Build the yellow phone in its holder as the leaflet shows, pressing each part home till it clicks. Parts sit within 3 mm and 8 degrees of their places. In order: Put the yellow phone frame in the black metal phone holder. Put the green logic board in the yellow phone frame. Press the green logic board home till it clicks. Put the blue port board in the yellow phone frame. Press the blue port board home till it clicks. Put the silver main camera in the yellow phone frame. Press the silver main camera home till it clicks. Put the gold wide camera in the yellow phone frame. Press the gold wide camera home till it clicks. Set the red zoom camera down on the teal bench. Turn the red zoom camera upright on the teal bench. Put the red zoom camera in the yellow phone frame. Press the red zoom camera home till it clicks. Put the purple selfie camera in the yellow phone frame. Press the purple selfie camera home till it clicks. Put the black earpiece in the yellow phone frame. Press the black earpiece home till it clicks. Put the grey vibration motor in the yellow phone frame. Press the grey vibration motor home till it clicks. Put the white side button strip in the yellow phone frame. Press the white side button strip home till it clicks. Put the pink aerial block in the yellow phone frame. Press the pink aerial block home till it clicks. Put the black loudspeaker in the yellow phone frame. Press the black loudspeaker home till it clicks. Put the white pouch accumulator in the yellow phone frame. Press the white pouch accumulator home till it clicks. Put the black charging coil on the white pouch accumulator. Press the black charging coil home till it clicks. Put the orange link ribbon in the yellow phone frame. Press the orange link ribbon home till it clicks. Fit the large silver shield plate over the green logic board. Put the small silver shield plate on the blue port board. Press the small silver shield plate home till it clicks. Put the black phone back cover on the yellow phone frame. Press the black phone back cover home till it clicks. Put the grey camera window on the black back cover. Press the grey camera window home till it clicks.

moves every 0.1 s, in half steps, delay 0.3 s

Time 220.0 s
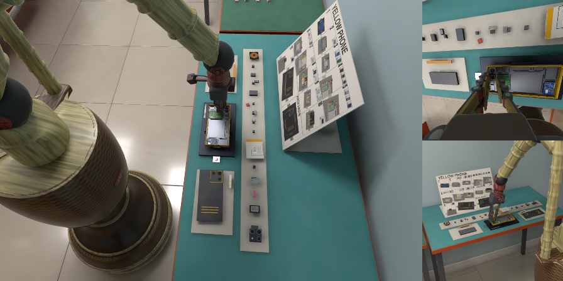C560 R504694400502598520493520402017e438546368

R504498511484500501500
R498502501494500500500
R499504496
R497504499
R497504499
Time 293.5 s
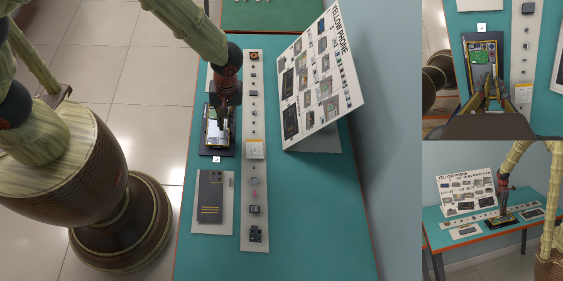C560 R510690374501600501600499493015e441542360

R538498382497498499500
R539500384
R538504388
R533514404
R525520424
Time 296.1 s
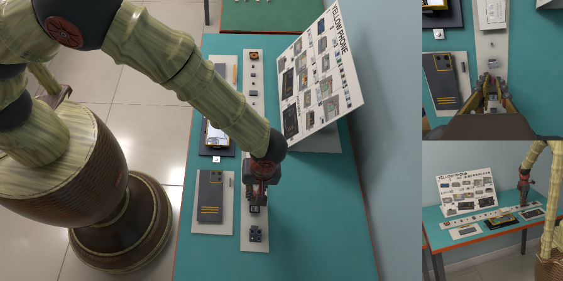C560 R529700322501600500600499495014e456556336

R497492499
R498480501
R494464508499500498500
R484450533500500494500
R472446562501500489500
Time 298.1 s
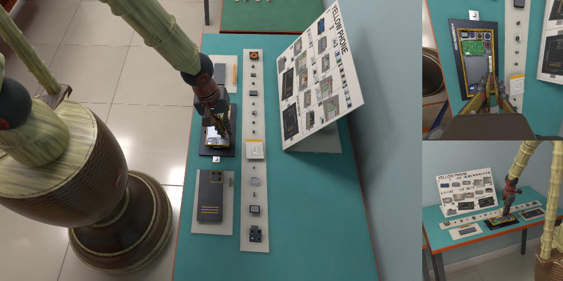C560 R508692373526596499596474494006e432539362

hold
R499498498
hold
hold
hold
R497502497
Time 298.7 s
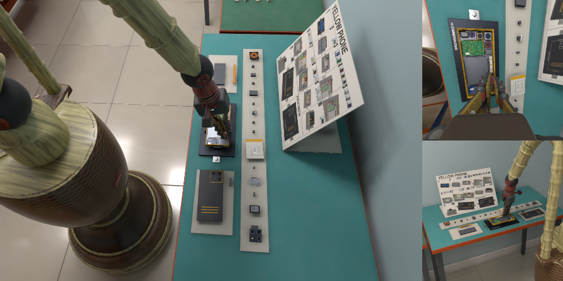C560 R508693373526596499596474494006e433540362

R498506494
R499508496
R497504499502500499515
R496500499501500497505
hold
R497496499500500500500
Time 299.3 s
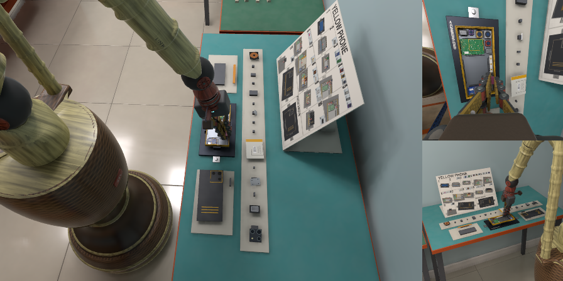C560 R508695373526596499596474494006e434541362

hold
hold
hold
R497494499
R497492499501500502500
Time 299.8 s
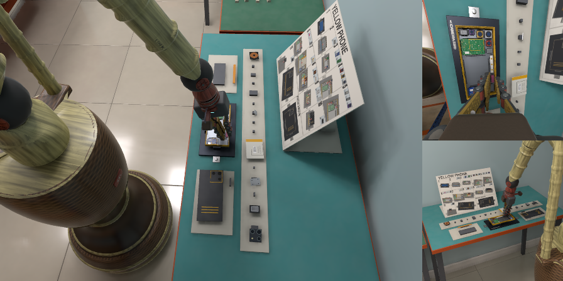C560 R508695373527596500596473494011e434541362

R496492499500500513500
R492496501501500527500
R490498501501500535500
R490498501503500533500
R492498503501500521500
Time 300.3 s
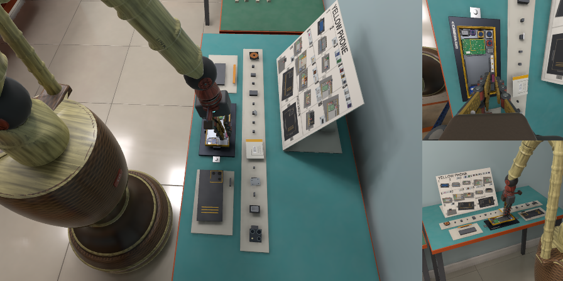C560 R507694373517598500598483493011e437541362

R494502500501500508500
R496506499
R497506499
hold
R497500499
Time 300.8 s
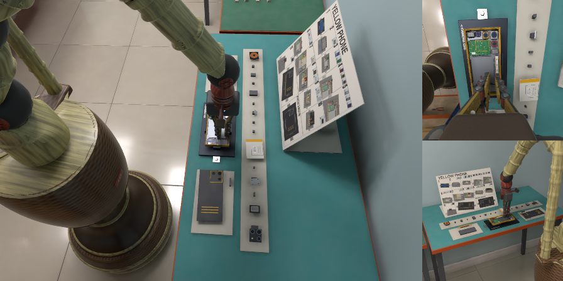C560 R506696374501600500600499493011e442544362

R497492499
R497486499
R497486499
hold
hold
hold
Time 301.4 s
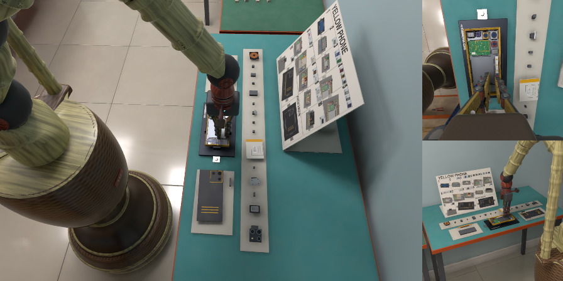C560 R506695374501600500600499493011e442543362

R502482487
R509470470500500500528
R521468436
R530478408
R536488389
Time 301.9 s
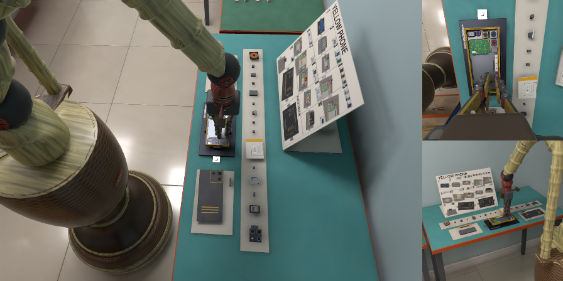C560 R507691371501600500600499493011e440542360

R539496384
R539498384
R539498384
R540498385
R536502389
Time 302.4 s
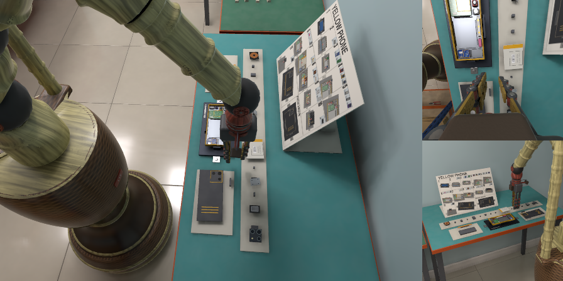C560 R516689346501600501600500493035e443543349

R531512405
R525518424
R514520453
R507520477
R500516494
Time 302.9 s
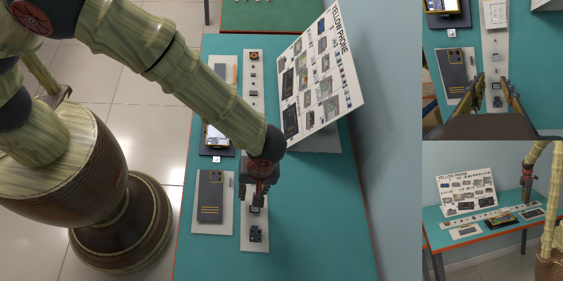C560 R526691318500600501600500493039e450550335

R499508498
R498502501
R498502501
hold
hold
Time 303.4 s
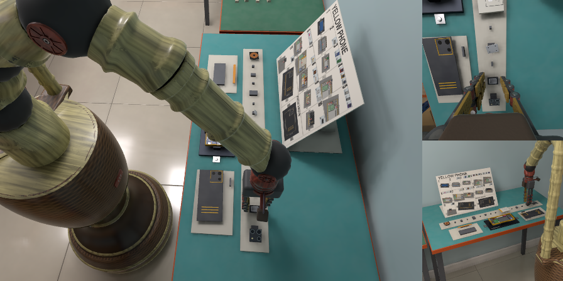C560 R528695313501600500600499493039e453555331

hold
hold
R497504499
R497512499
R497512499
R497506499500500500485
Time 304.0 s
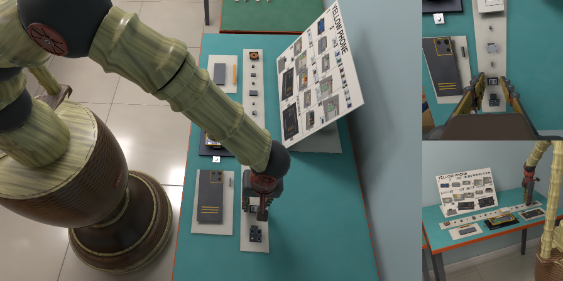C560 R528696313501600500600499493039e454555331

R497500499
hold
hold
hold
hold
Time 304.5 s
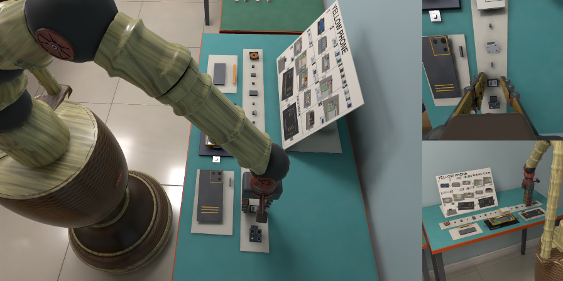C560 R528699313501600500600499493038e455556331

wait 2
R498494501500500500493
R497480503500500500504
R493462511499500498500
R482450540501500496500
R470450573501500496500
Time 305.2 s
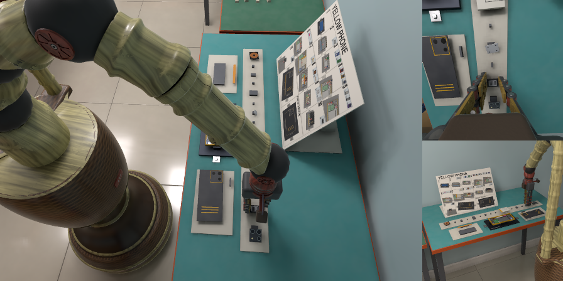C560 R528699313501600500600499493029e455556331

R459466598500500494500
R454486608500500494500
R453498613500500494500
R455498612502500493500
R454498608502500493500
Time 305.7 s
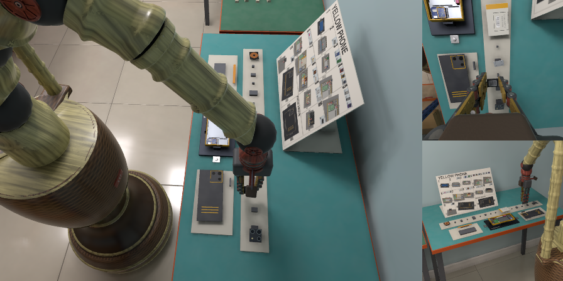C560 R521688330506600499600494493029e443544342

R455498604502500493500
R460502589502500493500
R467504572
R478508547501500497500
R488508527
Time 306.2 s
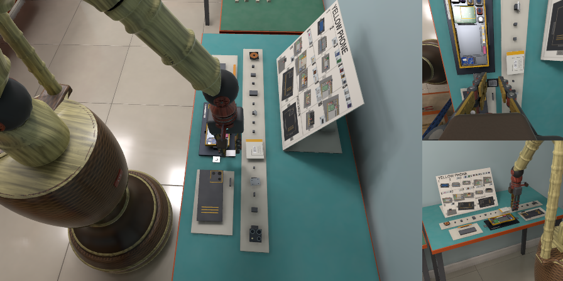C560 R509689359513599499599487493029e435539356

R493508511
R497506503
R498504501
R497502499
hold
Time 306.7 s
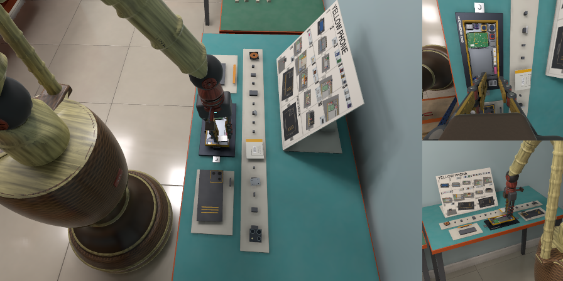C560 R505692369515599499599485493029e434539360

hold
hold
R500502500494498502500
R500504500487498506500
R501504502485500507500
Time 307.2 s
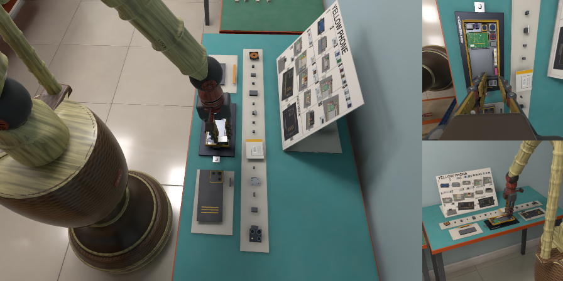C560 R505693369515599499599485493029e435540360

R498502501489502504500
R497502499494500502500
R497500497498500501515
R497498497500500500505
hold
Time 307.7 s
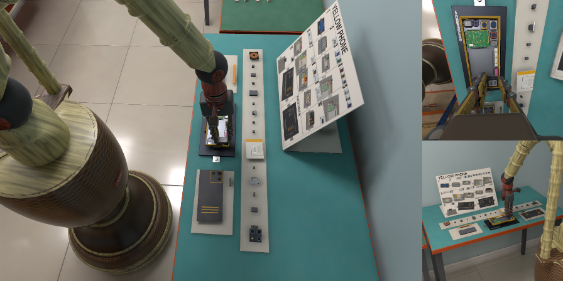C560 R506694370510599490599489494029e437542364

hold
hold
hold
hold
R497494499
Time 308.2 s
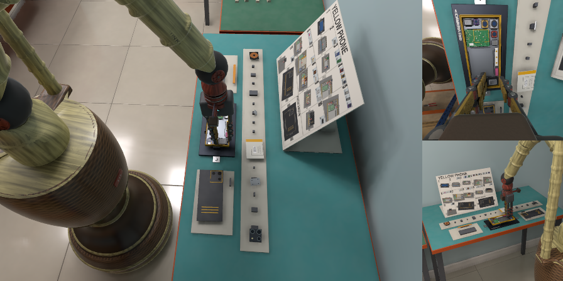C560 R506694369510599490599489495034e437542364

R497490499501500502500
R487492494506502513500
R477496489512502523500
R475498487516502528500
R476496491517502526500
R484498495512500517500
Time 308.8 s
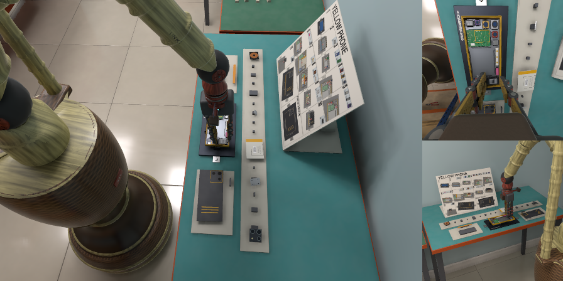C560 R504694369506599491600493494034e438542363

R491500497
R496502499
R497504499
R497504499
R497502499
